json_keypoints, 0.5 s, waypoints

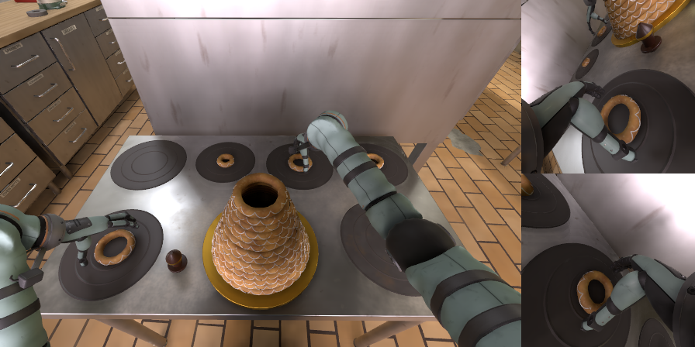R 736 -126 30, 2 0 -100, 99 14 2, 81, tips 13 -15 100, 17 94 101, 4 95 103. L 449 341 26, 3 -2 -100, -76 65 -4, 81, tips 13 20 98, 17 -98 98, 3 -98 100. Base. Head 0 33. Camera 204 1 516, 69 0 -72, 0 -100 0
{"right": {"points": [733.6, -125.8, 149.7, 686.3, -132.7, 28.7, 785.8, -118.4, 30.8], "thumb": [12.7, -15.2, 100.5], "index": [17.4, 93.7, 101.3], "middle": [3.6, 95.0, 102.9]}, "left": {"points": [445.7, 343.6, 146.4, 410.7, 373.4, 24.6, 487.3, 308.3, 28.3], "thumb": [13.3, 19.8, 98.4], "index": [17.5, -98.4, 98.5], "middle": [3.0, -98.4, 99.9]}, "base": [0.0, 0.0, 0.000], "head": [0.000, 0.573]}

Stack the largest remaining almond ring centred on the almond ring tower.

{"right": {"points": [733.6, -125.8, 149.5, 686.3, -132.5, 28.6, 785.6, -118.2, 30.6], "thumb": [12.6, -15.3, 100.5], "index": [17.3, 93.8, 101.3], "middle": [3.7, 95.2, 102.9]}, "left": {"points": [446.5, 343.8, 134.3, 410.0, 374.4, 13.2, 487.3, 310.0, 15.4], "thumb": [13.2, 8.6, 103.5], "index": [17.5, -87.1, 104.7], "middle": [3.0, -87.1, 105.1]}, "base": [0.2, 0.0, 0.000]}
